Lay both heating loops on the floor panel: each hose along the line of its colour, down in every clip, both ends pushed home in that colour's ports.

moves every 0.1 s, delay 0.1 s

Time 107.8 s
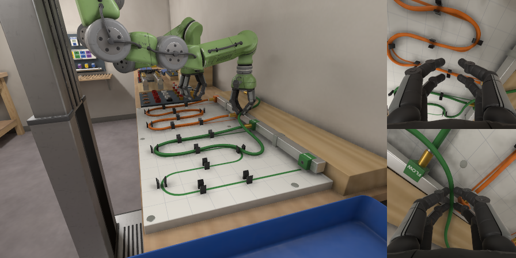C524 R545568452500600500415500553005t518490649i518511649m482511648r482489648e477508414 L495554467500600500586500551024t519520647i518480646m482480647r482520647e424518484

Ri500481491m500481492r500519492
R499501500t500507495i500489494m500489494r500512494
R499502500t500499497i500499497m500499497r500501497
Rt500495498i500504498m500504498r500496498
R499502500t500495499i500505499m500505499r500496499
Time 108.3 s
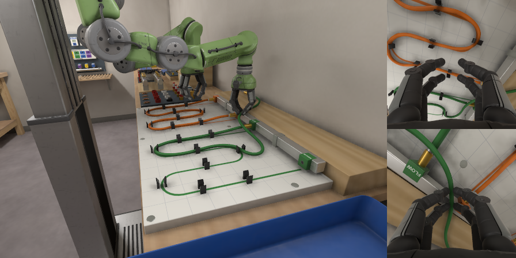C524 R545568452500600500415500553006t518489647i518511647m482511647r482489647e477508414 L495554467500600500586500551024t519520647i518480646m482480647r482520647e424518484

Ri500505500r500496500
Rt500499501i500502501m500504501
Rt500504500i500496500m500498501r500502501
Rt500504500
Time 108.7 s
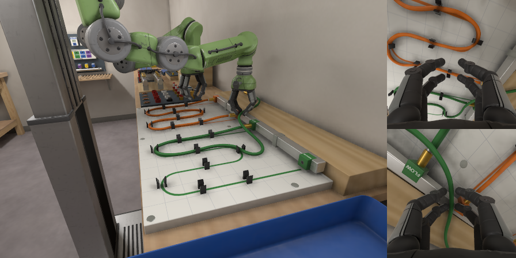C524 R545569452500600500415500553015t518485647i518515647m482514646r482486646e477508414 L495554467500600500586500551024t519520647i518480646m482480647r482520647e424518484

Rt500505500i500494500m500497501r500503501
Rt500504500i500495500m500496500r500505500
Rt500505500i500495500m500495500r500505500
Rt500506500i500493500m500494500r500506500
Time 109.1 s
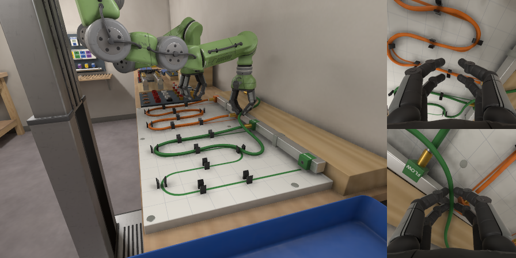C524 R545568452501600500415500553007t518488647i518511647m482512647r482488647e477508414 L495554467500600500586500551024t519520647i518480646m482480647r482520647e424518484

Rt500507499i500492499r500507499
Rt500503499i500497499m500492499r500508499
Rt500508497i500491496m500492497r500508497
Rt500515494i500481491m500482492r500518492
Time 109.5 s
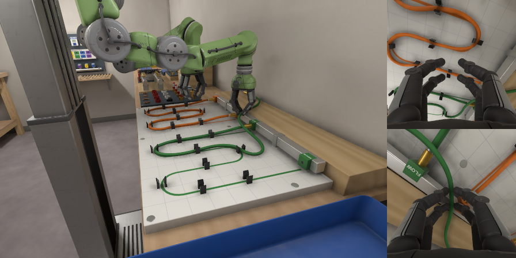C524 R545568452501600500415500553006t518489649i518511649m482512649r482489649e477508414 L494554467500600500586500551024t519520647i518480646m482480647r482520647e424518484

Rt500521490i500472486m500474486r500526486
Rt500522489i500469483m500471484r500529484
hold
hold
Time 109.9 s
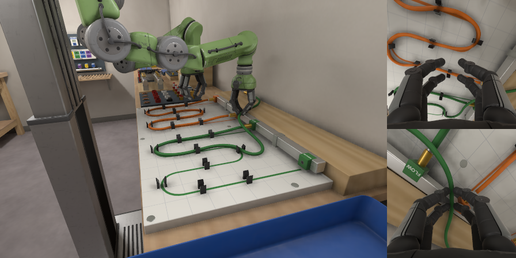C524 R545568452501600500415500553004t519490648i518511648m482511648r482490648e477508414 L495554467500600500586500551024t519520647i518480646m482480647r482520647e424518484

hold
hold
R505495498500503501500
R513487496500507501500
R521479492500509500500
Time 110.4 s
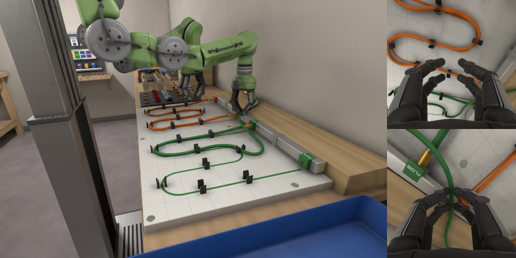C524 R545568452500600500416500554004t519490648i518511648m482511648r482490648e478507414 L495554467500600500586500551024t519520647i518480646m482480647r482520647e424518484

R523477488500509499500
R525479479500507500500
R526482469500504500500
R530485453500502500500
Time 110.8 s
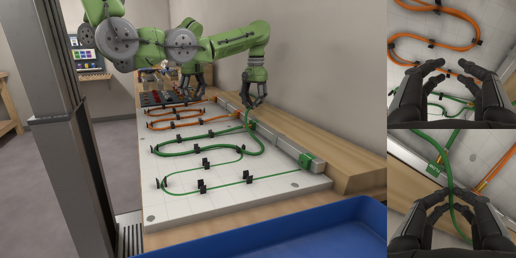C524 R555560447500600500423500564004t518490648i518511648m482511648r482490648e485502414 L495554467500600500586500551024t519520647i518480646m482480647r482520647e424518484

R535486440
R537488430499501499500
R536489425499501499500
R529491429499502499500
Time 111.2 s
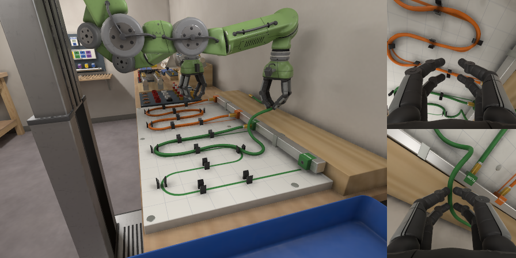C524 R569554423500600500424500565004t518490648i518511648m482511648r482490648e494497405 L495554467500600500586500551024t519520647i518480646m482480647r482520647e424518484

R521493434500502500500
R504495438500504500500
R489495438500505499500
R471497437499507499500
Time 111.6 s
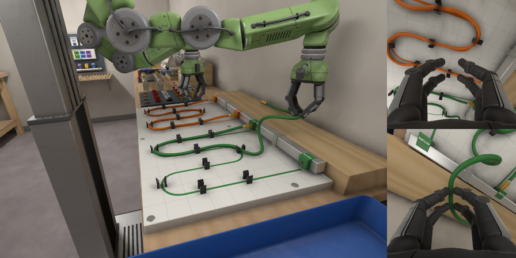C524 R576551391500600501427499569004t518490648i518511648m482511648r482490648e498494390 L495555467500600500586500551024t519520647i518480646m482480647r482520647e424518484

R458497435499510500500
R449497437499512500500
R446497441500514500500
R447496447500519501500
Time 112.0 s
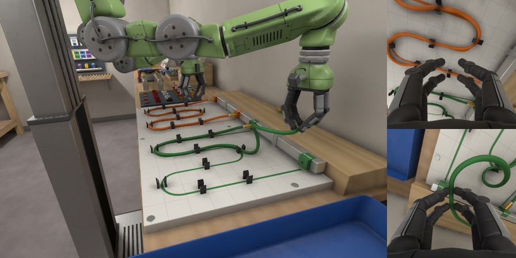C524 R558550365501600500438500579004t518490648i518511648m482511648r482490648e481500381 L495554467500600500586500551024t519520647i518480646m482480647r482520647e424518484

R450495451500524502500
R451493454499534502500
R450492458499543501500
R445491465500545501500
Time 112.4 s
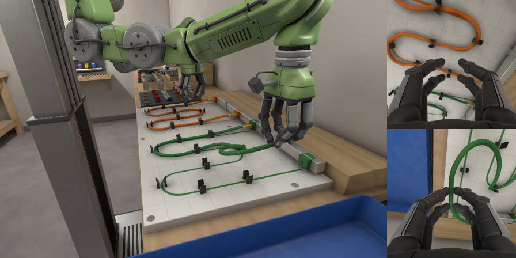C524 R540548347501600501467500594004t518491648i518511648m482511648r482490648e470502377 L495554467500600500586500551024t519520647i518480646m482480647r482520647e424518484

R439492472500541501500e466511502
R430495480500534501500e461514509
R425497486500528501500e459515516 Le501500500
R436499495501523500500
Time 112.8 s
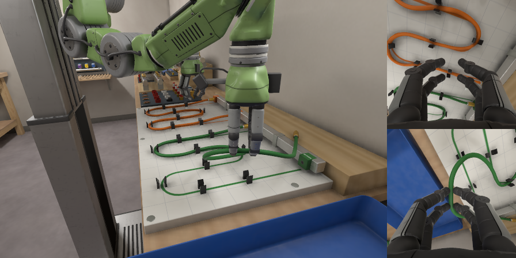C524 R515546335501600500524499597004t518491648i518511648m482511648r482490648e455506379 L495555467500600500586500551024t519520647i518480646m482480647r482520647e424518484

R453506503502519498500
R469525512500515493500
R479543520498511488500
R483551527496510485500
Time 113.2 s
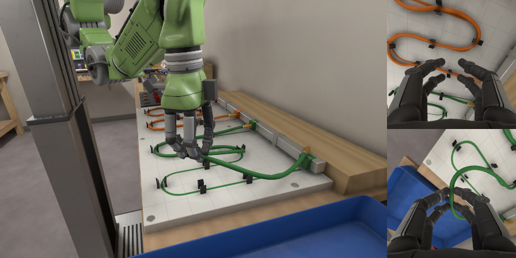C524 R493552337510600499551495586004t518491648i518511648m482511648r482490648e437521393 L495554467500600500586500551024t519520647i518480646m482480647r482520647e424518484

R482551529496512485500e452524556
R478536527500518491500
R474517521506526500500
R470506514511534509500
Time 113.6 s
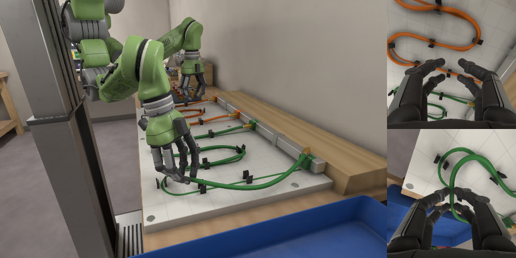C524 R487569346525597493564489576004t518491648i518511648m482511648r482490648e424527409 L495554467500600500586500551024t519520647i518480646m482480647r482520647e424518484

R469504509514538516500
R475504505511532515500
R485504503507521510500
R493509502503511505500
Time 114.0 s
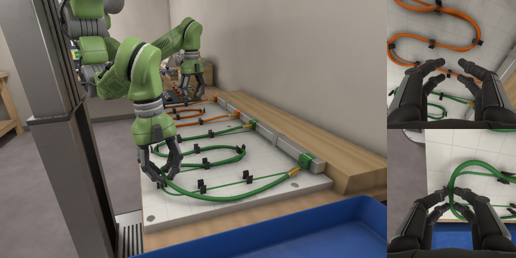C524 R474571351506600501594494532004t518491648i518511648m482511648r482490648e424525409 L495554467500600500586500551024t519520647i518480646m482480647r482520647e424518484

R498513502
R499515502500501501500
R500512501t500521489
R500508500t500517491i500475487m500477488r500523488
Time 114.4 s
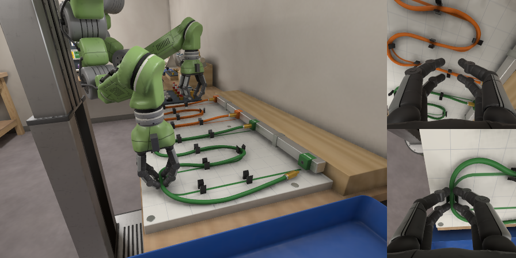C524 R474576352503600503596496526004t518491648i518511648m482511648r482490648e424527409 L495554467500600500586500551024t519520647i518480646m482480647r482520647e424518484

Rt500504496i500491494m500492495r500508495
R499500500t500492498i500506498m500506498r500493498
Rt500489499i500511499m500510499r500489499
Rt500489499i500512499m500511499r500488499
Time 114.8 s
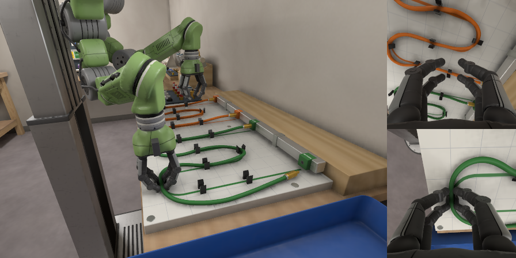C524 R474578352503600503596497526007t518488647i518511647m482512647r482488647e424527409 L495554467500600500586500551024t519520647i518480646m482480647r482520647e424518484

Rt500494500i500508500m500507500r500493500
Rt500499500i500502500
Rm500500501
R499499500501498500500
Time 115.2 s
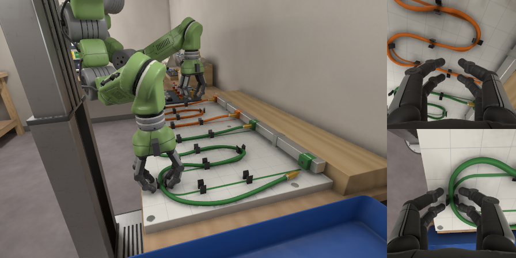C524 R474578352503600503596497526027t518479646i518521646m482522646r482479646e424527409 L495554467500600500586500551024t519520647i518480646m482480647r482520647e424518484

R499497500501495499500
R500492500501491499500
R502486499501489499500i500499500m500499499
R512482495501485498500t500502499i500497499m500495498r500503499
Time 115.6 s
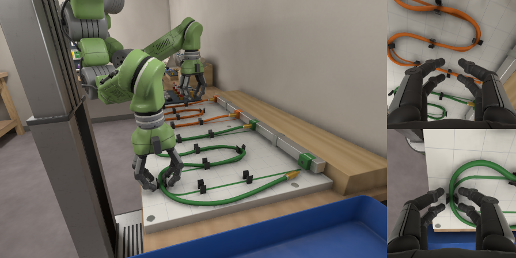C524 R474575352504600504593495537026t518479646i518521646m482521647r482479646e425526408 L495554467500600500586500551024t519520647i518480646m482480647r482520647e424518484

R524481490502481497500t500500501i500499500m500499499r500499500
R540485484503474497500t500502499i500496499m500496499r500503499
R553491479504467498500t500508498i500487496m500488497r500512497
R561496480501462500500t500501500i500501500m500501501r500501501
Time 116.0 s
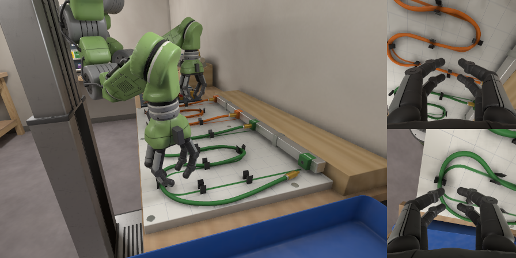C524 R489569346504599510574490567017t518482645i518516645m482516645r482482645e436524394 L494554467500600500586500551024t519520647i518480646m482480647r482520647e424518484

R563498485497461503500t500498501
R563499497495460501500r500494502
R563498509495460498500m500504501
R561499518495460496500
